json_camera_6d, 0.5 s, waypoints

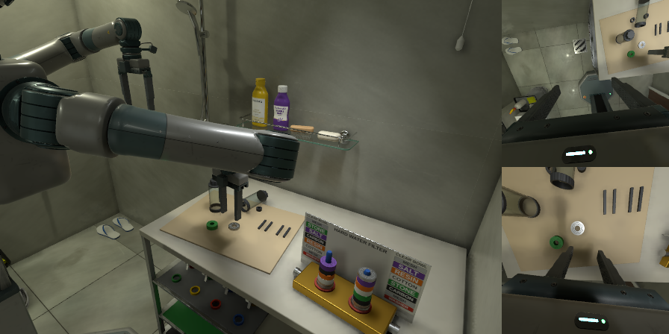R -71 163 1018, 0 91 40, 74 27 -61, 60. L -422 -234 1082, -1 91 41, 82 24 -52, 128. Base. Camera 678, 1 -91 -41
{"right": {"position": [-0.071, 0.163, 1.018], "rotation": [0.667, -0.298, 0.682, 0.745, 0.273, -0.609], "gripper": 0.060}, "left": {"position": [-0.422, -0.234, 1.082], "rotation": [0.571, -0.332, 0.751, 0.821, 0.242, -0.517], "gripper": 0.128}, "base": [0.000, 0.000, 0.000]}

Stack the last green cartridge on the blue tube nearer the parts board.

{"right": {"position": [-0.143, 0.185, 1.094], "rotation": [0.666, -0.302, 0.682, 0.746, 0.277, -0.606], "gripper": 0.060}, "left": {"position": [-0.422, -0.234, 1.082], "rotation": [0.571, -0.332, 0.751, 0.821, 0.240, -0.518], "gripper": 0.128}, "base": [0.000, 0.000, 0.000]}
